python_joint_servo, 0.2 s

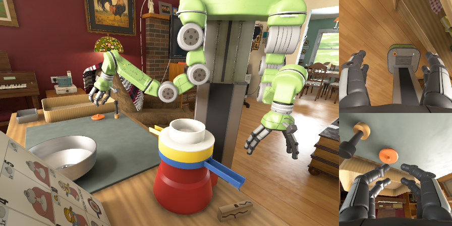R joints 83 -18 62 81 129 122 65, 101 -671 124, -10 -45 -89, 97 -23 1, 23, tips 19 -20 147, 18 19 146, -18 20 146, -18 -20 146. L joints -14 -46 82 80 113 156 -142, 368 122 73, 0 0 -100, 0 -100 0, 126, tips 18 74 147, 18 -74 147, -18 -74 147, -18 74 147. Torso joints 630. Base. Camera 941 -176 395, -93 -11 -34, -13 99 4
right.servo_j([1.445, -0.314, 1.088, 1.409, 2.249, 2.133, 1.140])
right.gripper.move(0.023)
right.move_thumb(0.019, -0.020, 0.147)
right.move_index(0.018, 0.019, 0.146)
right.move_middle(-0.018, 0.020, 0.146)
right.move_ring(-0.018, -0.020, 0.146)
left.servo_j([-0.252, -0.805, 1.430, 1.395, 1.976, 2.720, -2.485])
left.gripper.move(0.126)
left.move_thumb(0.018, 0.074, 0.147)
left.move_index(0.018, -0.074, 0.147)
left.move_middle(-0.018, -0.074, 0.147)
left.move_ring(-0.018, 0.074, 0.147)
torso.move(0.630)
base.move(0.000, 0.000, 0.000)

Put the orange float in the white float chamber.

right.servo_j([1.509, -0.246, 1.001, 1.370, 2.313, 2.029, 1.169])
right.move_index(0.018, 0.020, 0.146)
left.servo_j([-0.253, -0.805, 1.430, 1.394, 1.976, 2.720, -2.485])
